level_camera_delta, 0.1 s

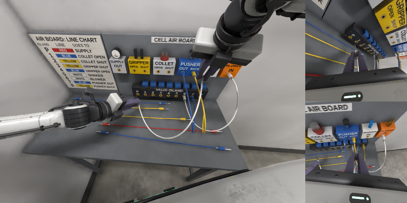R 182 213 325, 13 87 48, 95 3 -32, 13. L -80 384 349, 53 51 67, 58 -80 14, 13. Base. Head -13 47. Camera 484, 0 73 68, 100 0 0

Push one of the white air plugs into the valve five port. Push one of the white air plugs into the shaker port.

R528500510502491498487 L554508510502513488487 B500500500
